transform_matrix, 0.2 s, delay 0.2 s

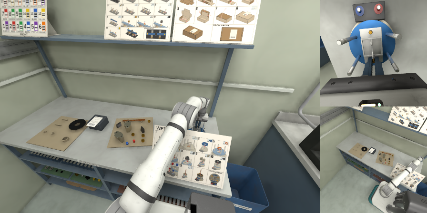R -186 -680 87, 0 0 -100, 100 0 0, 7. Base. Head -77 36. Camera -57 65 780, 18 -79 -58, -98 -22 0
matrix: 0.004 1.000 0.002 -0.186 1.000 -0.004 0.004 -0.680 0.004 0.002 -1.000 0.087; gripper: 0.007
base: 0.000 0.000 0.000
head: -1.350 0.625

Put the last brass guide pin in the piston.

matrix: 0.004 1.000 0.003 -0.187 1.000 -0.004 0.004 -0.680 0.004 0.003 -1.000 0.086; gripper: 0.019
